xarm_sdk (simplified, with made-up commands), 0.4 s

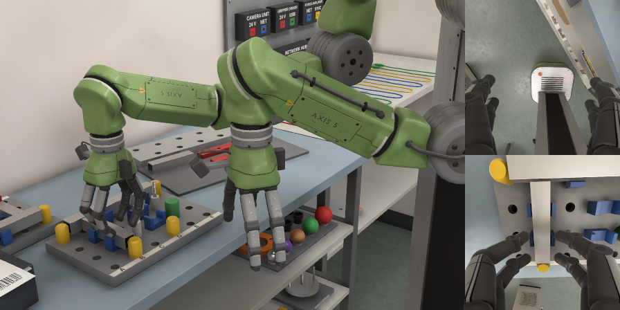R 564 -140 75, 0 0 -100, -81 -58 0, 34, tips 18 -25 147, 18 26 147, -18 25 146, -18 -25 146. L 373 110 154, 0 0 -100, 0 -100 0, 126, tips 18 74 147, 18 -74 147, -18 -74 147, -18 74 147. Base. Camera 603 868 606, -24 -90 -38, -96 26 -2
right.set_servo_cartesian([564.1, -139.8, 75.1, 179.9, -0.1, -54.3])
right.set_gripper_position(232)
right.move_thumb(18.5, -25.0, 146.9)
right.move_index(18.4, 25.5, 146.7)
right.move_middle(-18.4, 24.8, 146.4)
right.move_ring(-18.4, -25.4, 146.1)
left.set_servo_cartesian([373.3, 109.7, 153.9, -180.0, 0.1, 0.0])
left.set_gripper_position(850)
left.move_thumb(18.4, 74.0, 146.6)
left.move_index(18.4, -74.1, 146.5)
left.move_middle(-18.4, -74.1, 146.5)
left.move_ring(-18.4, 74.1, 146.5)
base.move(0.0, 0.0, 0.0)

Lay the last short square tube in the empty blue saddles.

right.set_servo_cartesian([546.4, -177.7, 118.9, 179.9, 0.0, -64.1])
right.set_gripper_position(233)
right.move_thumb(18.5, -24.9, 147.0)
right.move_index(18.4, 25.1, 146.7)
right.move_middle(-18.4, 24.6, 146.5)
right.move_ring(-18.4, -25.7, 146.2)
left.set_servo_cartesian([373.3, 109.8, 154.0, -180.0, 0.1, 0.0])
base.move(0.0, 0.1, 0.0)
